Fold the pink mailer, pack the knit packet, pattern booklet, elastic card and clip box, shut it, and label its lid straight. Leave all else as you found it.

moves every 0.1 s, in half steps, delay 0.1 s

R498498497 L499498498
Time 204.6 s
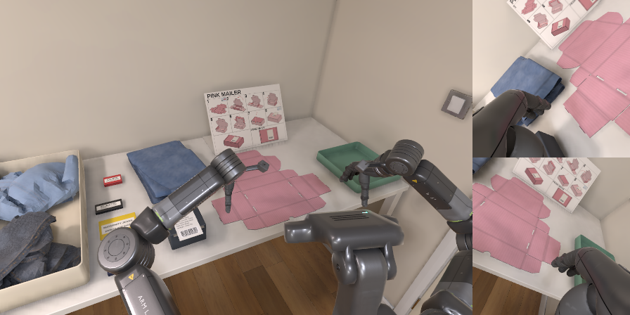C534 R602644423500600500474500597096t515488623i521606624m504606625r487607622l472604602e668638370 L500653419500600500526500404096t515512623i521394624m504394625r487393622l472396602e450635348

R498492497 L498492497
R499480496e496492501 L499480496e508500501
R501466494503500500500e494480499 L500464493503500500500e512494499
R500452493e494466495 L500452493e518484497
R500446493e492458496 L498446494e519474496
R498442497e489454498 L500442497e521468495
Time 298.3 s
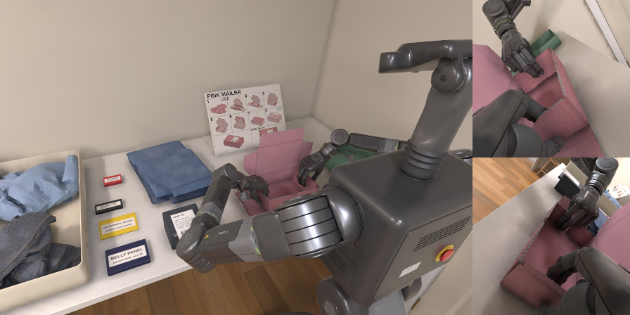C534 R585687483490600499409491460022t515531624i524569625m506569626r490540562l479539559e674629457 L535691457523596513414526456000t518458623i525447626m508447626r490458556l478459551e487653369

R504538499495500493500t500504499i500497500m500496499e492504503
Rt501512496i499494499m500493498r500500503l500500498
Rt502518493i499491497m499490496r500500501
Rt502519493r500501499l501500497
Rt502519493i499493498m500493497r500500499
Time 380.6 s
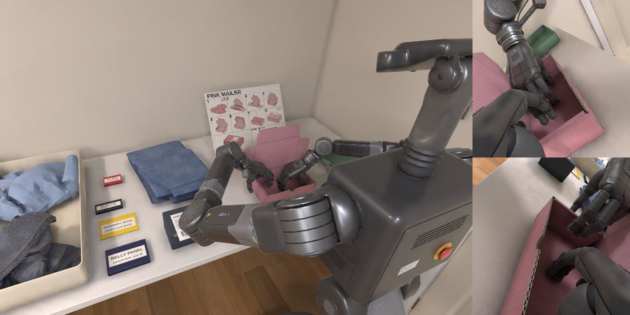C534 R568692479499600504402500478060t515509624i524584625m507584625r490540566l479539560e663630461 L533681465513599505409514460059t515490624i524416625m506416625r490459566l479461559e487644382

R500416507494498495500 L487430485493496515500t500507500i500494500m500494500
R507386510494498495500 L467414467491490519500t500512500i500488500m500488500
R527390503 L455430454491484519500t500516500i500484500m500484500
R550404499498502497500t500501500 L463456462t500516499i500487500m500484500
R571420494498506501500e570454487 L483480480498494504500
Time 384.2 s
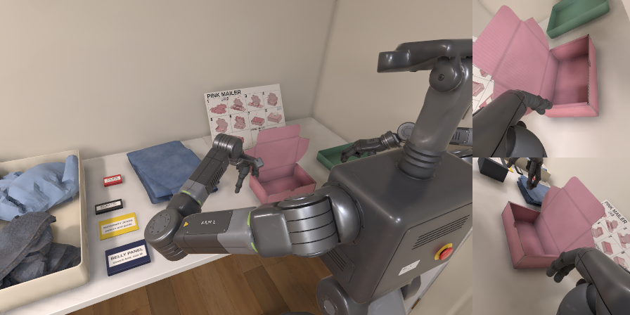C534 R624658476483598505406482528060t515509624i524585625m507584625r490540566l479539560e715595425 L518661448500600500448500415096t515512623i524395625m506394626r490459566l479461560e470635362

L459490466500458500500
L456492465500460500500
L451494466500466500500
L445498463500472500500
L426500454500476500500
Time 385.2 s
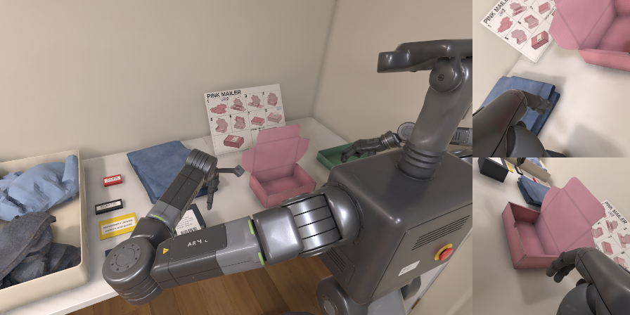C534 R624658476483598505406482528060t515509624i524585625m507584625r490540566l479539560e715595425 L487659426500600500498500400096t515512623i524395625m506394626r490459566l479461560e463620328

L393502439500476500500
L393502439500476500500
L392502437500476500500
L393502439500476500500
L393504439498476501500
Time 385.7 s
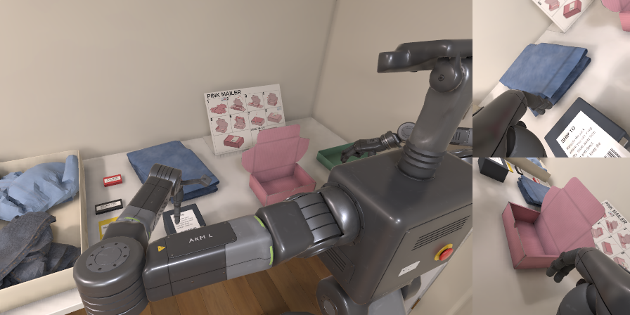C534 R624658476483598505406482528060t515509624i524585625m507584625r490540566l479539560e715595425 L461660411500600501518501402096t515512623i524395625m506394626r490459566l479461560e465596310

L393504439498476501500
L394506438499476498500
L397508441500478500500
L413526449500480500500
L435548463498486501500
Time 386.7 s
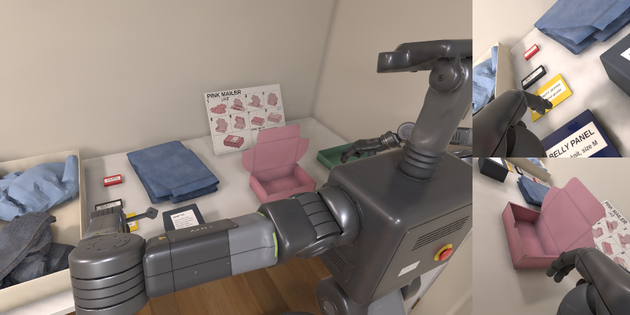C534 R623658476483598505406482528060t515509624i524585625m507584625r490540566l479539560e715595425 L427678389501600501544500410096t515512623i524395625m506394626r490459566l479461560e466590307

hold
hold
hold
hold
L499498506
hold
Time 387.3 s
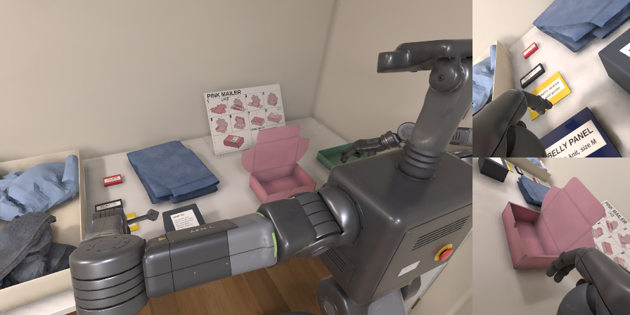C534 R624658476483598505406482528060t515509624i524585625m507584625r490540566l479539560e715595425 L427679389500600500544500410096t515512623i524395625m506394626r490459566l479461560e466591308

hold
hold
L501540502500498500500
L501576502500496500500
L503576500
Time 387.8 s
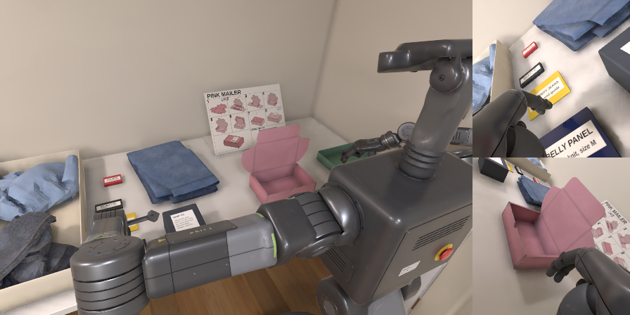C534 R624658476483598505406482528060t515509624i524585625m507584625r490540566l479539560e715595425 L427683390500600500544500410096t515512623i524395625m506394626r490459566l479461560e466592308

L498544501
L498524501
L501518502
L501510502
hold
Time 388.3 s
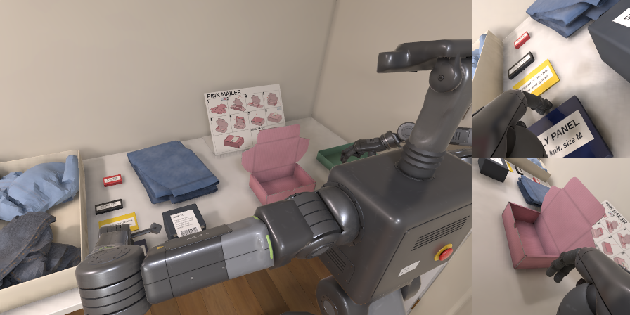C534 R624658476483598505406482528060t515509624i524585625m507584625r490540566l479539560e715595425 L427693390500600500545500411096t515512623i524395625m506394625r490459566l479461560e465600310

L500502500m500499500
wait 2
Lt500491501i500505501m500505500
hold
Lt500492501i500504500
Lt500500501i500496498m500506500
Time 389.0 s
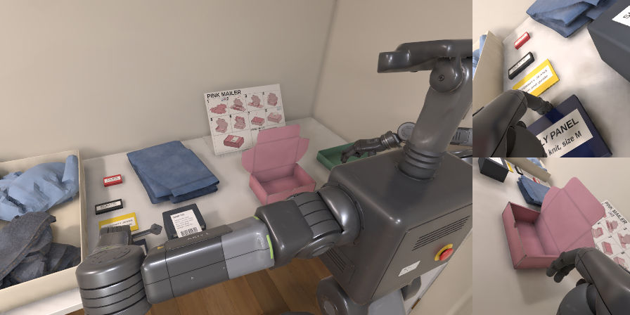C534 R624658476483598505406482528060t515509624i524585625m507584625r490540566l479539560e715595425 L427693390500600500545501411093t515506624i524400626m507396625r490459566l479461560e465601310

hold
Lm500506500
Lt501500500m500506501
Lm500506501
Lm500506501
Lm500505500
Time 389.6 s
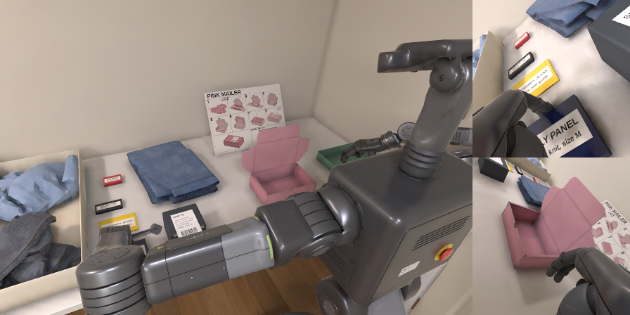C534 R624658476483598505406482528060t515509624i524585625m507584625r490540566l479539560e715595425 L427693390500600500545501411092t515508624i524400626m507403625r490459566l479461560e465601310

Lm500505500
Lt499496501i500497499m500501500
Lt499488502i500501500m500504500r500500498l500500499
Lt500481503i500504501m500508500r500500497l501500497
Lt501480502i500506501m500510500
Li500506501m500511500r500500497l501499497
Lm499511500r500500497l501500498
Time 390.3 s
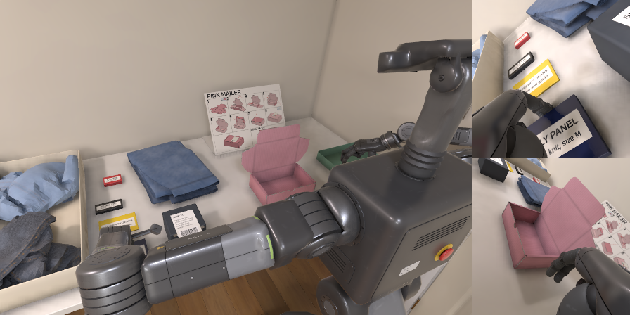C534 R624658476483598505406482528060t515509624i524585625m507584625r490540566l479539560e715595425 L427693390500600500545501411086t515504625i523401626m507404625r490459563l479461557e465601310

Ll500500498
Lr500500497l500500498
L500494500
L500456500m500510500r500500497l500499498
L500410503
L502380506
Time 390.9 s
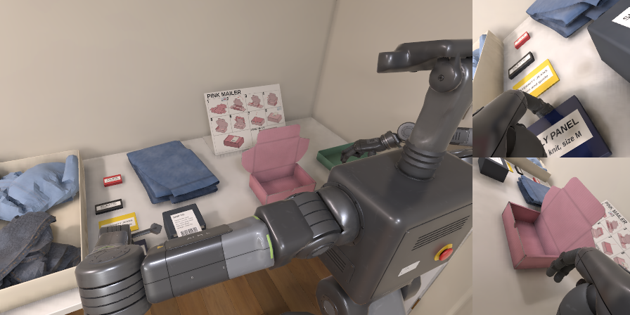C534 R623658476483598505406482528060t515509624i524585625m507584625r490540566l479539560e715595425 L427691390500600500545500411086t515505625i523403627m506405625r491460559l479460553e465599310

L513386508r499499498l500499498
L532408521500510500500
L554436538499520498500
L577464553499530498500r500498499
L592482565500534500500
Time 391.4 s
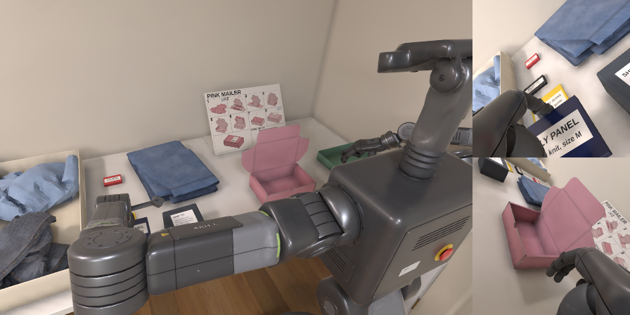C534 R624658476483598505406482528060t515509624i524585625m507584625r490540566l479539560e715595425 L432667393500600500540500408086t515505625i523403627m506406625r490459556l478459551e467585306

L602494568500536500500
L603494569500538500500
L603494569500538500500
L601492570502538499500
L601494570500536497500e488588553
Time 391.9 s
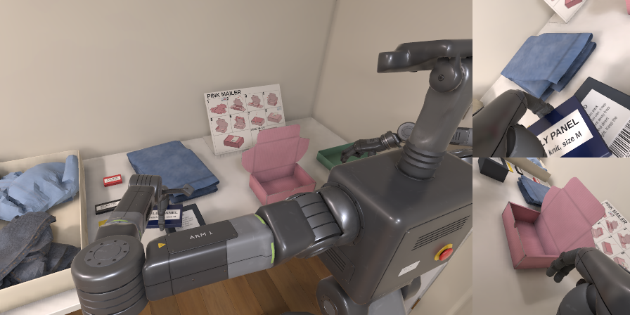C534 R624658476483598505406482528060t515509624i524585625m507584625r490540566l479539560e715595425 L456664409499600500511500401086t515505625i523403627m506406625r490457556l478459551e464597310

L603494569500536497500
L603494569500536500500
L602494568500536500500
L602492568500536500500
L602492568500538500500
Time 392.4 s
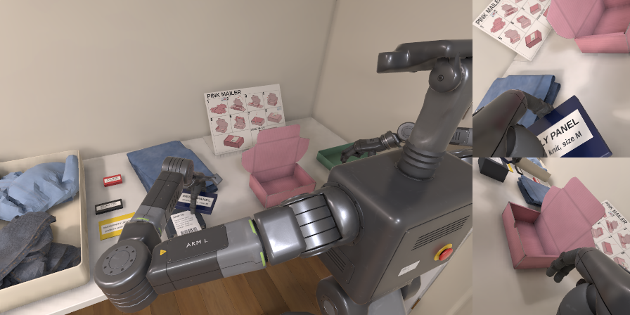C534 R624658476483598505406482528060t515509624i524585625m507584625r490540566l479539560e715595425 L480663426500600500480500402086t515505625i523403627m506406625r490457556l478459551e463618326

L602492568500538500500
L600494569502536499500
L602494568502536499500
L602496568500536500500
L601500566500538500500
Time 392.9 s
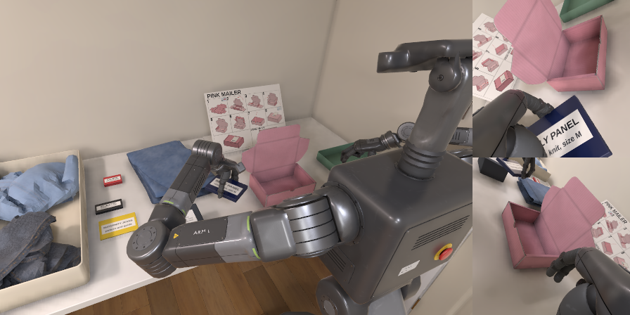C534 R624658476483598505406482528060t515509624i524585625m507584625r490540566l479539560e715595425 L505662443500600500451500413086t515505625i523403627m506406625r490457556l478459551e467632352

L599508567502538499500
L596516567502538499500
L597522568502540499500
L596526567500540500500
L596528567500540500500
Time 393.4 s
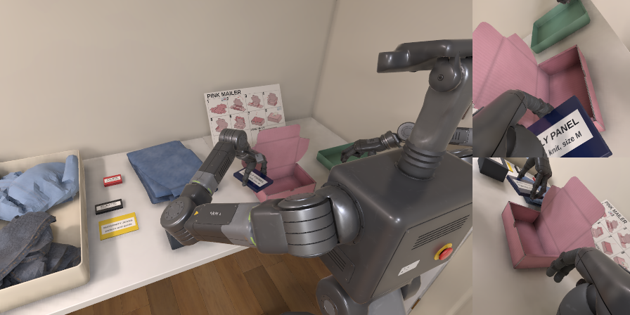C534 R624658476483598505406482528060t515509624i524585625m507584625r490540566l479539560e715595425 L529665460500600500426500433086t515505625i523403627m506406625r490457556l478459551e479637378

L595526568502540499500
L590524564502536499500
L559516542503524500500
hold
L499498498
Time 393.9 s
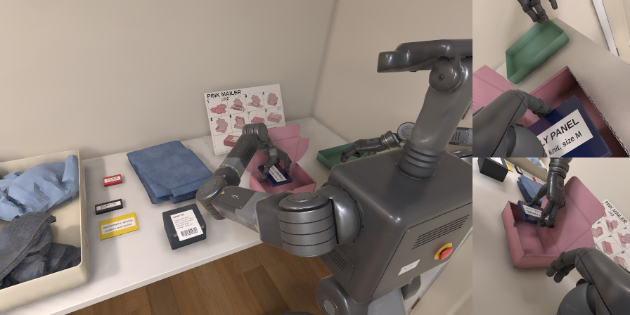C534 R624658477483598505406482529060t515509624i524585625m507584625r490540566l479539560e715596425 L550671476500600499409500458086t515505625i523403627m506406625r490457556l478459551e497636399

L497496495
hold
hold
hold
L500498497
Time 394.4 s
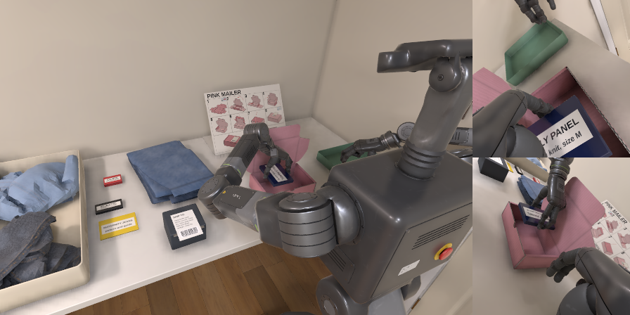C534 R624658476483598505406482528060t515509624i524585625m507584625r490540566l479539560e715596425 L550671476500600500409500459086t515505625i523403627m506406625r490457556l478459551e497636399

hold
hold
L498498497
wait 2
L499530498
L499562498
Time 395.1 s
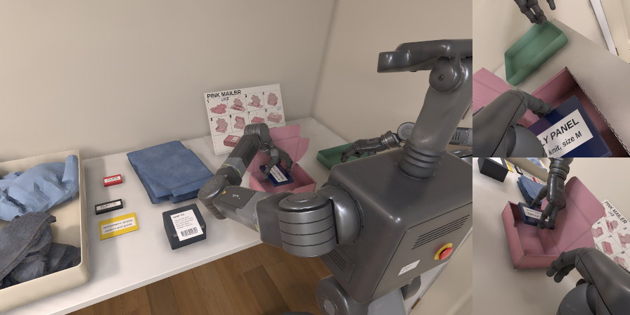C534 R624658476483598505406482528060t515509624i524585625m507584625r490540566l479539560e715596425 L550671476500600500409500459086t515505625i523403627m506406625r490457556l478459551e497637399

L498586497
L499580498
L499562498e511516495
L499536498500500500500
L497520500t500481502i499503501
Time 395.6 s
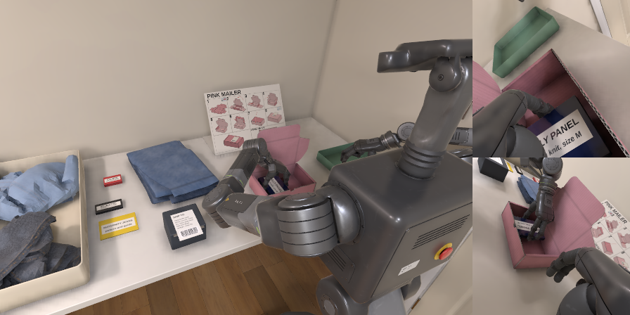C534 R624658476483598505406482528060t515509624i524585625m507584625r490540566l479539560e715595425 L550688476500600500409500459086t515505625i523403627m506406625r490457556l478459551e500643397

L498516497
L500510497
hold
L499500498
hold
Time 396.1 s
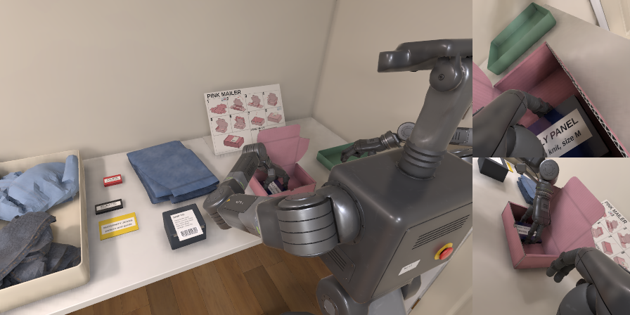C534 R624658476483598505406482528060t515509624i524585625m507584625r490540566l479539560e715595425 L550692476500600500409500459085t515504625i523402627m506405625r490457556l478459551e501643396

hold
Lt500491501i500502500m500505500
Lt500501500i500501500m500501500
Li500499500m500499500
Lt500501500m500498500
Lm500497500
Lt500501500m500496500
Lt500504499i500496499m500489500r500501504l500500502
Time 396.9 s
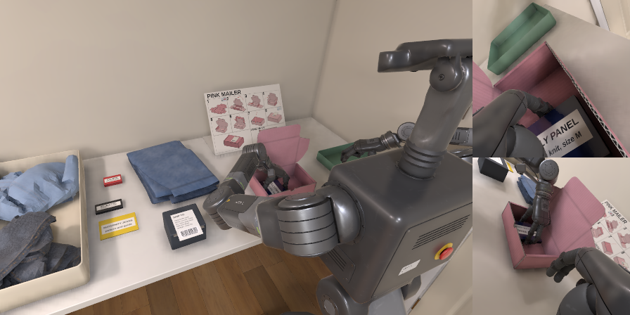C534 R624658476483598505406482528060t515509624i524585625m507584625r490540566l479539560e715595425 L550692476500600500409500459090t515508624i523401627m506403625r490457556l478459551e501644396

Lt500505499i501494498m500488500l500501503
Li501493498m500488500r500502507l501502506
Lt500501500i501496499
Lm500497499r500499503l500500503
Lr500500502l500500502
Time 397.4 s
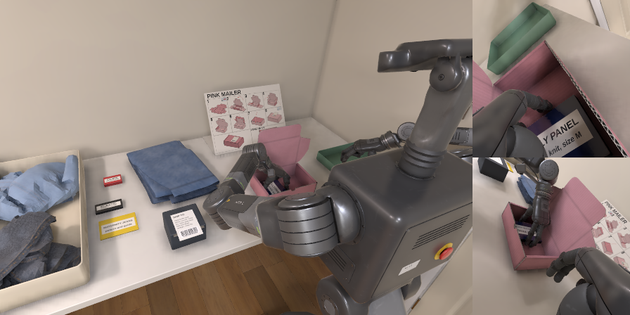C534 R624658476483598505406482528060t515509624i524585625m507584625r490540566l479539560e715595425 L550692476500600500409500459096t515513623i524395625m506389625r490459563l479461556e501644396

Li500499500m500502500r500500502l500500502
Lm500504501
Lm500505501
Lr500501501l500500501
Lm500503500
Lm500502500
Lm500502500
hold
L496500498
hold
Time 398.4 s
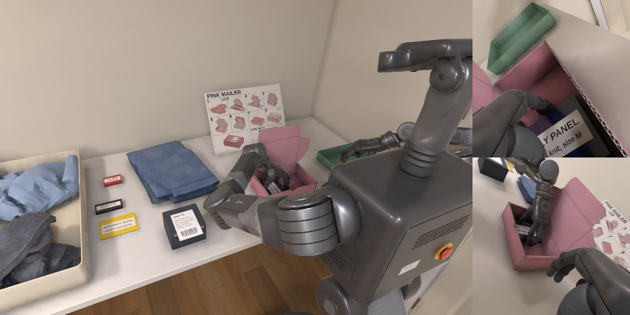C534 R624658476483598505406482528060t515509624i524585625m507584625r490540566l479539560e715595425 L550692476500600500409500459096t515512623i524396625m506394625r490460566l478461560e501644396

hold
hold
L499454498
L498410497
L492388496m500499500
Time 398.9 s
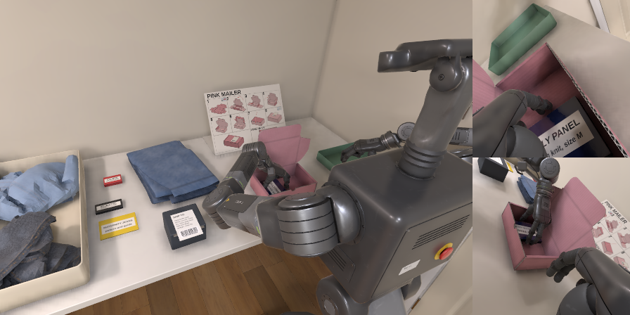C534 R624658476483598505406482528060t515509624i524585625m507584625r490540566l479539560e715595425 L550688476500600500409500459096t515512623i524396625m506395625r490460566l478461560e500643396

L486406488500496500500m500499500
L471426476500484500500t500501500
L453442465500470500500
L438458454499462498500
L431470448499458498500
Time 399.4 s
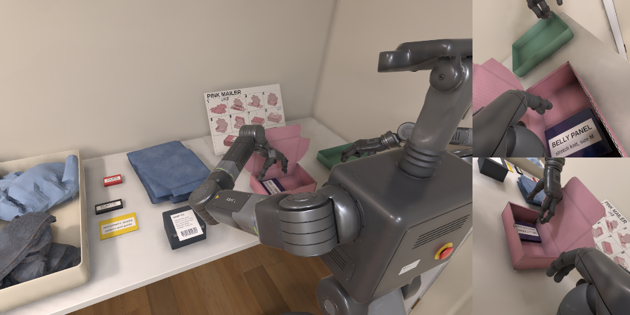C534 R624658477483598505406482528060t515509624i524585625m507584625r490540566l479539560e715595425 L544668471500600500415500447096t515512623i524396625m506394625r490460566l478461560e491637394

L430476446500458500500
L432480445500458500500
L432480445500460500500
L432480445497460500500
L432480445497460500500e455482426
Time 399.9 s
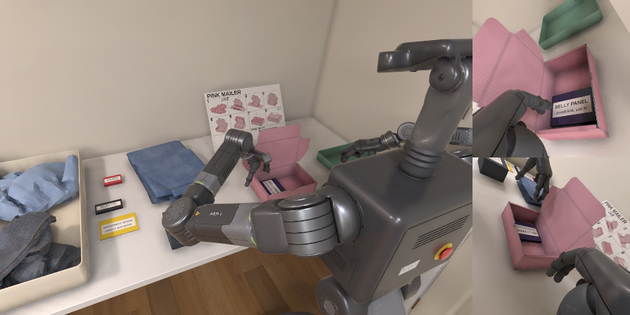C534 R624658476483598505406482528060t515509624i524585625m507584625r490540566l479539560e715595425 L527663458500600501438501421096t515512623i524396625m506394625r490460566l478461560e478637376

L431480444500458500500
L425482443500458500500
L419484447500460500500
L413488454498464501500
L409492462500470500500
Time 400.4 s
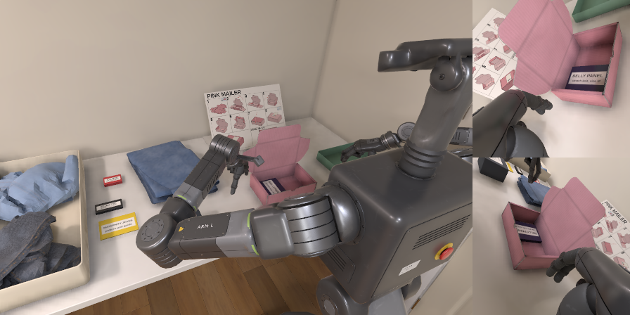C534 R624658476483598505406482528060t515509624i524585625m507584625r490540566l479539560e715595425 L510659445500600501469501405096t515512623i524396625m506394625r490460566l478461560e468633357

L399496468500474500500
L390500473499476498500
L381502474498476501500
L379502475500476500500
L379502475500476500500
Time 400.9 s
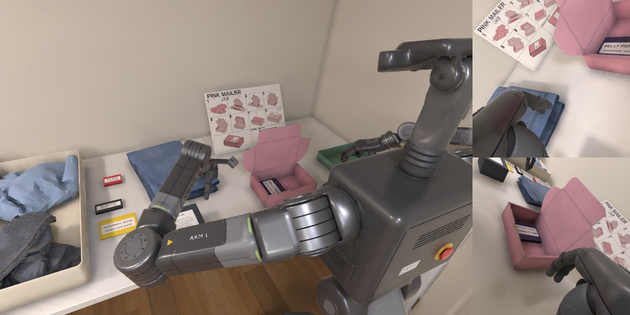C534 R624658476483598505406482528060t515509624i524585625m507584625r490540566l479539560e715595425 L484658437500600500490500400096t515512623i524396625m506394625r490460566l478461560e464626340

L378502476500478500500
L378502476498478501500
L379502475500476500500
L379502475500476500500
L379504475500476500500
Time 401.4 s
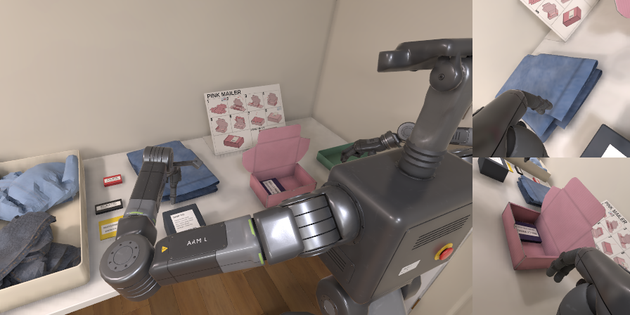C534 R624658476483598505406482528060t515509624i524585625m507584625r490540566l479539560e715595425 L455659431501600500510500400096t515512623i524396625m506394625r490460566l478461560e462619330

L381502477500478503500
L382502476500478503500
L382500476501476502500
L382502476500476500500
L381504477500476500500
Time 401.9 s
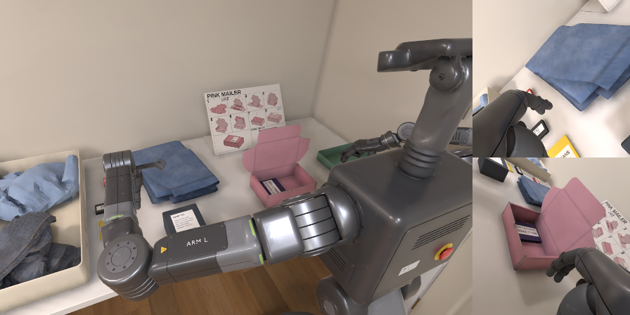C534 R624658476483598505406482528060t515509624i524585625m507584625r490540566l479539560e715595425 L426660424500600500529500404096t515512623i524396625m506394625r490460566l478461560e462617329

L386510478498478501500
L406526481500482503500
L431548485500486503500
L460578492e505522521
L483594497500496500500
